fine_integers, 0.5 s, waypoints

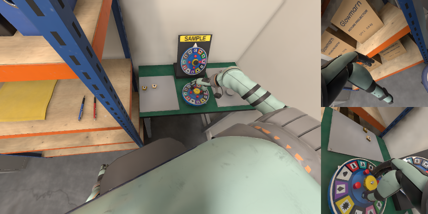R 347 -394 363, 0 0 -100, 90 44 0, 46, tips 12 10 105, 20 68 105, 6 69 105. L 177 243 81, 0 0 -100, -100 0 0, 81, tips 13 10 103, 18 -89 104, 3 -90 105. Base. Camera 101 -30 902, 39 -22 -89, -42 -91 4
34696,-39429,36318,16675,26607,35,4554,1217,1020,10452,1971,6817,10524,575,6851,10544,17690,24322,8104,22196,-22197,-56,8060,1275,1038,10330,1781,-8904,10426,343,-8953,10525,0,0,0

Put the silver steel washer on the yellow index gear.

34722,-39372,38956,16674,26607,33,4582,1227,997,10452,1966,6840,10525,570,6787,10537,17692,24311,8122,22192,-22192,-53,8060,1276,1029,10333,1781,-8899,10428,343,-8947,10526,-4,0,3
